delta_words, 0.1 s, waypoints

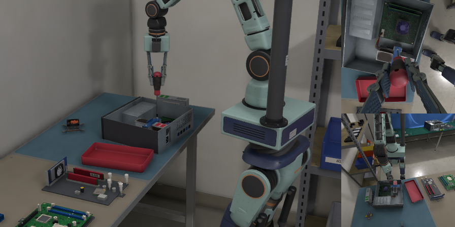R -52 682 1992, 0 100 0, 100 0 -4, 29. Base. Camera 945, 0 38 92, 100 0 0

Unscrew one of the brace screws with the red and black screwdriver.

R right 1 up 2 near 1 cw 39 close 9 B500500500
